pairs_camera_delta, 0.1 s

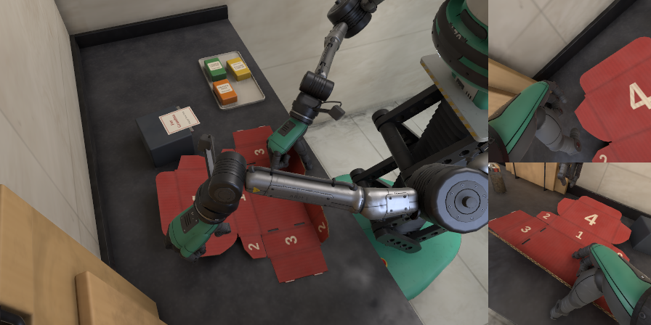R 111 29 904, 16 84 52, -90 35 -27, 72, tips 15 -12 123, 16 106 124, 6 44 74, -10 40 66, -21 39 59. L -80 153 713, 23 53 82, 93 -37 -2, 35, tips 15 -12 111, 15 -81 112, 6 -43 74, -10 -40 66, -21 -39 60. Base. Camera 743, 0 -61 -79

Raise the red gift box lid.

R: position x=+2 y=+5 z=+8 rotation rx=+1.2 ry=+1.4 rz=-1.2 grip=-3 thumb thumb_x=+0 thumb_y=+0 thumb_z=+1 index index_x=-2 index_y=+0 index_z=+0 middle middle_x=+0 middle_y=+0 middle_z=-1 ring ring_x=+0 ring_y=+0 ring_z=+0 little little_x=+1 little_y=+0 little_z=-1 | L: position x=-4 y=+6 z=+19 rotation rx=+0.0 ry=+0.9 rz=+1.2 grip=+1 thumb thumb_x=+0 thumb_y=+1 thumb_z=+1 index index_x=+0 index_y=+0 index_z=+0 middle middle_x=+0 middle_y=+0 middle_z=+0 ring ring_x=+0 ring_y=+0 ring_z=+0 little little_x=+0 little_y=+0 little_z=+1 | base forward=+0 left=+0 turn_left=+0.0
